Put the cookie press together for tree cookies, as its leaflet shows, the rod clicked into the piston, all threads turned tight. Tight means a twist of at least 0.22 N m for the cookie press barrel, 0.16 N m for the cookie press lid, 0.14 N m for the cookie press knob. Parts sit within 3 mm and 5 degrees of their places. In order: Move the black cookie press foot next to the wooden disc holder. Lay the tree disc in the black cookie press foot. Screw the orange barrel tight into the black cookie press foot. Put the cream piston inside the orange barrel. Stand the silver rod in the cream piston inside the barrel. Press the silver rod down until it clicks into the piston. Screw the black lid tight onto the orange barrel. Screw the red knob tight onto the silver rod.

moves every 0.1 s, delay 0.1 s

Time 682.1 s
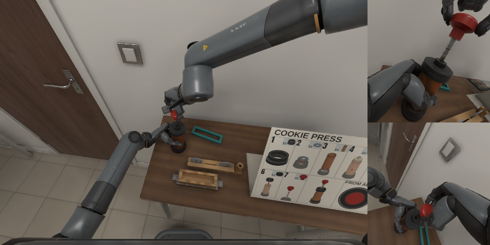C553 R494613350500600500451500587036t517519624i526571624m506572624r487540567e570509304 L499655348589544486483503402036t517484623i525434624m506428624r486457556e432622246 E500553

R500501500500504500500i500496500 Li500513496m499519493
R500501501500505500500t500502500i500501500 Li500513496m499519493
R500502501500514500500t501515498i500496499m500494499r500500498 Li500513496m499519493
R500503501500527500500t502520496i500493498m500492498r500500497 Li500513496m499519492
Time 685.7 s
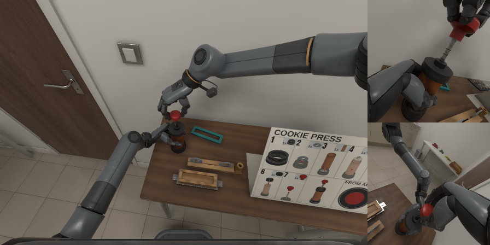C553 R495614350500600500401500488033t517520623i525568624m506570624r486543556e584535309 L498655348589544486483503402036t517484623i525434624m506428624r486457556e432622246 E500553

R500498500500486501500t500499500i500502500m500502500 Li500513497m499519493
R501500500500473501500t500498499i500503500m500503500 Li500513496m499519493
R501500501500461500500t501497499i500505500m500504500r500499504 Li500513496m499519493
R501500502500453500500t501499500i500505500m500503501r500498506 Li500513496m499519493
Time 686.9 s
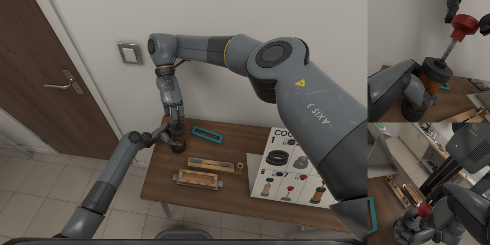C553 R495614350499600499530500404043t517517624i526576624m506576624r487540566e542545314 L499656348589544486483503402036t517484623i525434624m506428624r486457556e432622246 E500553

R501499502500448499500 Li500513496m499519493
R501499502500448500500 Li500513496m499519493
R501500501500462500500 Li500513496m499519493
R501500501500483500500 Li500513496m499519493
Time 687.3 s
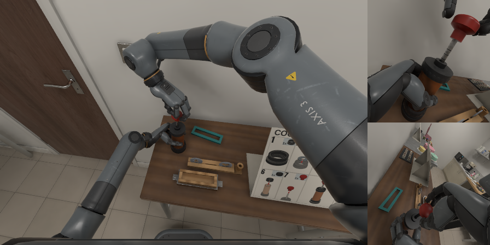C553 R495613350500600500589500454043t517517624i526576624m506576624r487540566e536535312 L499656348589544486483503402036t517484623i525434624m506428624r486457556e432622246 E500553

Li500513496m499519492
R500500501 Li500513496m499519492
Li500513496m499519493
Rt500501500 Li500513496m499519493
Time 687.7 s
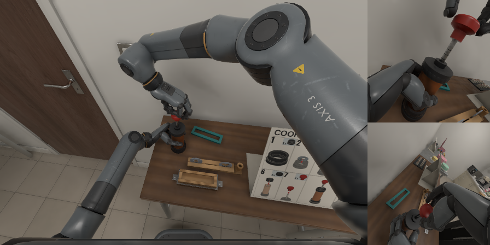C553 R495613350500600500595500468043t517517624i526576624m506576624r487540566e536533311 L499656348589544486483503402036t517484623i525434624m506428624r486457556e432622246 E500553

R500500500500501500500t500505500i500496500m500495500 Li500513496m499519493
R500500500500502500500 Li500513496m499519493
R500500500500503500500t500505500i500496500m500495500 Li500513496m499519493
R500500500500503500500t500499500i500496500m500499500 Li500513496m499519493
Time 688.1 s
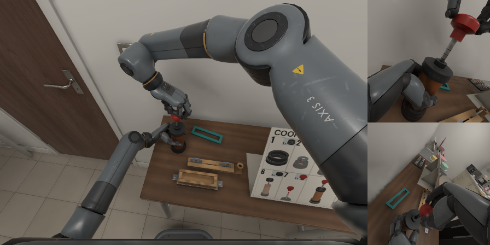C553 R495613350500600500594500466036t517520624i526573624m506572625r487540566e536533312 L499656348589544486483503402036t517484623i525434624m506428624r486457556e432622246 E500553

R500501500500503500500t500499500i500496500m500501500 Li500513496m499519493
R500501500500503500500i500496500 Li500513496m499519493
R500500500500503500500t501509499i500498500m500496499 Li500513496m499519493
Rt502520495i500494498m500490497r500500497 Li500513496m499519493
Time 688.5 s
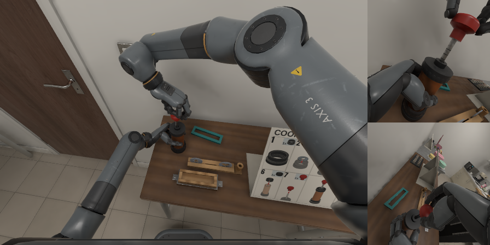C553 R495613350500600500593500462036t517519624i526569625m506573625r487540566e536534312 L499656348589544486483503402036t517484623i525434624m506428624r486457556e432622246 E500553

R500502500500502500500 Li500513496m499519493
R500505500500503500500t502520495i499491498m500490497r500500497 Li500513496m499519493
R500507500500504500500t502523494i499488497m500488496r500500497 Li500513496m499519493
R500509500500506500500t502526492i499487496m500486495r500500497 Li500513496m499519492
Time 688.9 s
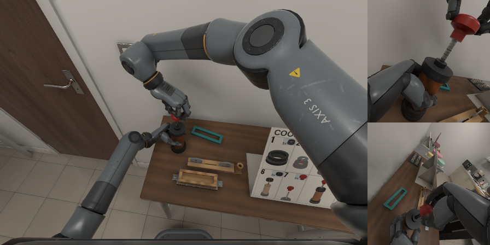C553 R495614351500600500591500458031t517523623i526570624m506571624r487540563e535535312 L499656348589544486483503402036t517484623i525434624m506428624r486457556e432622246 E500553

R499512500500515500500t503529491i499485496m500485495r500500497 Li500513496m499519492
R499514500500526500500t504533488i499484495m500483494r500500497 Li500513496m499519492
R499515499500537500500t505535487 Li500513496m499519492
R499515499500545500500r500501498 Li500513496m499519492
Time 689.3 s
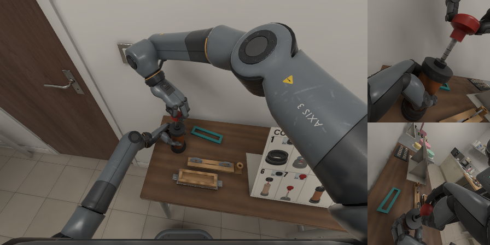C552 R495614351500600500575500434030t516524623i526569624m506571624r487540559e535539313 L499656349589544486483503402036t517483623i525433624m506428624r486457556e432622247 E500553

R499515499500549500500r500501498 Li500513496m499519492
R498515500500550500500 Li500513496m499519492
R497515500500551500500 Li500513497m499519493
R497515499500551500500t507534488i499484496r500502499e542504505 L500501502i500513497m499519493
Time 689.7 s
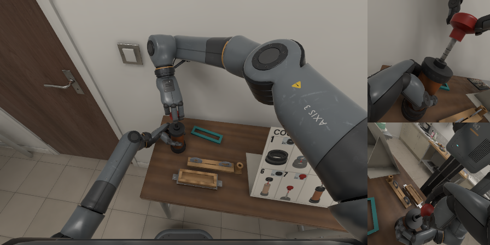C552 R495614351500600500512500401030t513524622i526569623m506572624r487541557e543546315 L498656349589544485482503402036t516484623i525434624m506428624r486456556e431622247 E500553

R498516500500551500500e548499503 Li500513496m499519492
R498516500500552500500 L501501502i500513496m499519493
R498516500500551499500 Li500513496m499519493
R498517501500551499500 Li500513496m499519492
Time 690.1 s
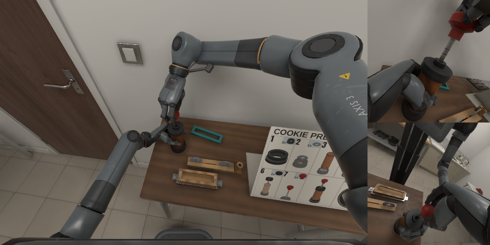C552 R494614351500600501440500420030t509524622i525567623m506572624r486543556e562543316 L498655349589544485482503402036t516484623i525434624m506428624r486456556e431622247 E500553

R498517501500552500500 Li500513496m499519492
R499517501500552500500 Li500513496m499519492
R500517501499538500500 Li500513496m499519492
R500517501498518500500 Li500513496m499519492
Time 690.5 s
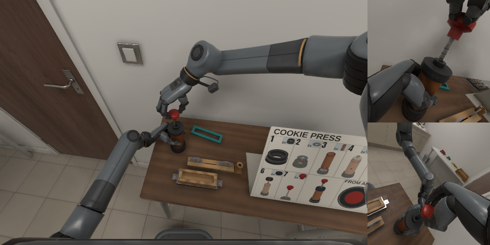C552 R494614351500600501402500481030t508523622i525566623m506572623r486543556e581537312 L498655349589544485482503402036t516483623i525434624m506428624r486456556e431622248 E500553

Li500513496m499520492
Li500513496m499519492
Li500513496m499519492
Li500513496m499519492
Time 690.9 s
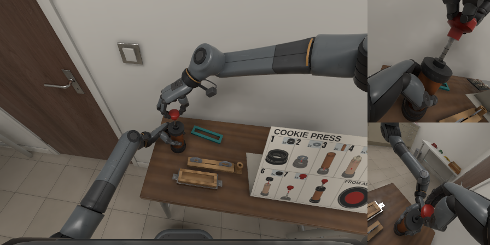C552 R494614351499600501401499489030t510523622i525567623m506571623r486543556e584535310 L498655349589544485482503402036t517483623i525434624m506428624r486456556e431622247 E500553

R501517501499507500500 Li500513496m499519492
R500517501499518499500 Li500513496m499519492
R500518501499526499500 Li500513496m499519492
R501518501499529499500 Li500513496m499519492
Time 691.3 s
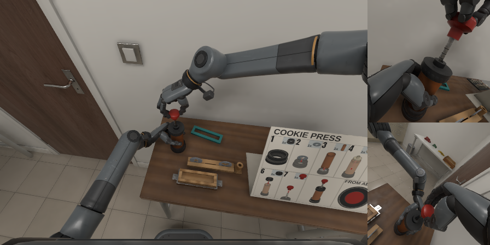C552 R494613351500600501400500507030t509523622i525567623m506571623r486543556e585533309 L498655349589544485482503402036t517483623i525434624m506428624r486456556e431622247 E500553

R501518501499521500500 Li500513496m499520492
R501518501499509500500 Lt502466490i500513496m499520492
Li500513496m499520492
Li500513496m499520492
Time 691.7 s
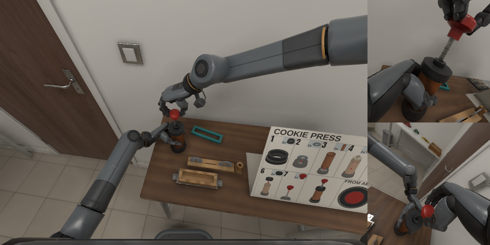C552 R494613351499600502405499530030t509523622i525566623m506571623r486543556e584525308 L498655349589544485482503402036t517483623i525433624m506428624r486456556e431622248 E500553

Rt511534490 Lt502467492i500513497m499519493
R502514501t505517497i500494499m500492498 Lt501484497i500506498m499509497
R501508501t499500500i500500501m500499500 Lt500501500i500501500m500501500r500500501
R501504502t500499500i500501500m500501500 L500501502i500499500m500499500r500500501
R501501502t500499500i500502500m500502500 L499500501t500501500i500499500m500499500r500500501
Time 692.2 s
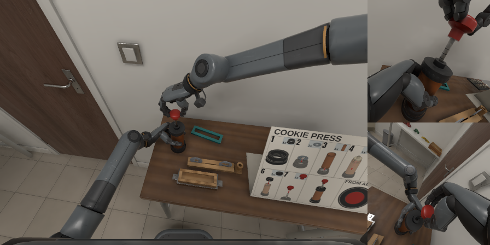C552 R494613350500600501405499530033t508520622i525566624m506571623r486543556e584524307 L498655349589544485482503402039t517486623i525432624m506427624r486456556e431622247 E500553

R500499501t501500500i500503500m500503500 Lt500501500i500498500m500498500
R500498499t501498500i500504500m500503500 L498499500t500502500i500497500m500497500
R500491499t505491500i501512500m500509500r500498504 Lt499507500i501486500m500491500r500502504
R500480500t506487501i502516501m500514501r500499505 L498500501t500512500i502482500m500486500r500501505
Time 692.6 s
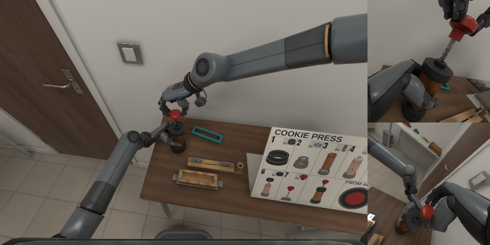C553 R494612350500600500405500530039t509518622i526571624m506575624r486543556e585524306 L498655348589544485483503402045t517488623i526429624m506424625r486456557e431622245 E500553

R506471500t506486501i502517501m500515501r500499505 L498500501t500516500i502480500m500483500r500501505
R517467500t504492501m500509501r500499506 Lt500509500r500501505
R531475500m500503500 L500499499t500502500m500494500
R544488499r500499504 L500499499r500502503
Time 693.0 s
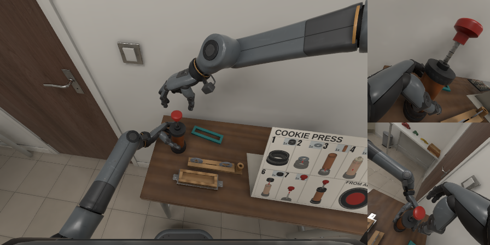C553 R499600350499600501405499530070t515504624i527589625m506591625r487541564e589518301 L498655348589543486483503402079t517503623i528407625m506407625r487459564e431622245 E500553

R546498500t501500500 L496498501r500501502
R539501501 L490495502
R529500501 L478490504
R519498500 L466485506
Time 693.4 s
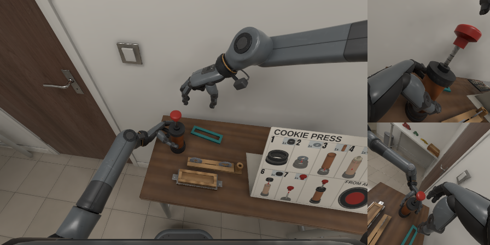C553 R517598350499600500405499530070t517504624i527590625m506590625r487540566e601519292 L494653349589544486483503402078t517501623i528407624m506406625r487460567e429622245 E500553

R510498500 L460481502
L460479495
L465481491
L471483490
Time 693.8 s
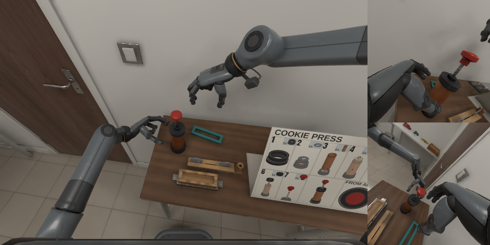C553 R522598350500600500405500530070t517504624i527590625m506590625r487540566e606520289 L477644349589544486483503401078t517501623i528406624m506406625r487460567e422619244 E500553

L480488491
L486491494
L492495497
L496498499
